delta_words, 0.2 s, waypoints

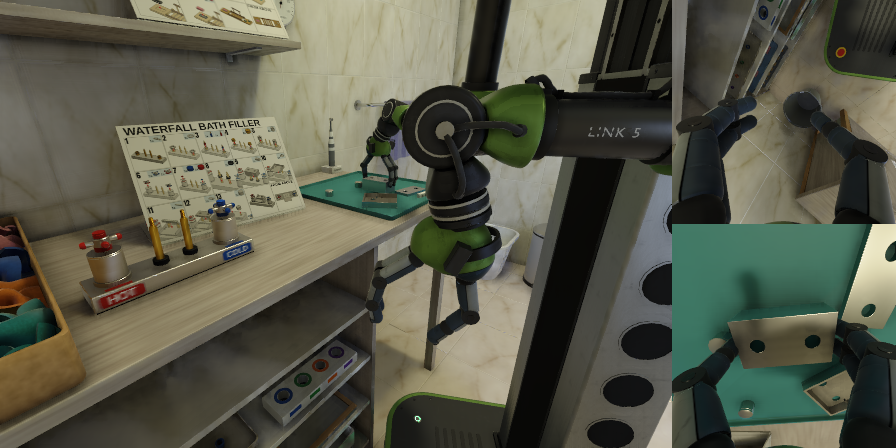R 142 273 1113, 1 100 -1, 74 -2 -67, 94, tips 0 -55 145, 12 56 146, -12 56 147. L 84 261 332, -37 93 8, 90 38 -20, 60, tips 0 39 145, 12 -38 146, -12 -38 146. Base. Camera 314, -1 36 93, 100 2 0

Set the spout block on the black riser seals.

R left 20 up 30 near 20 tipaway 0 close 15t500532498i500474500m500475500 L near 1 open 1t500500500i500499500m500499500 B500501500
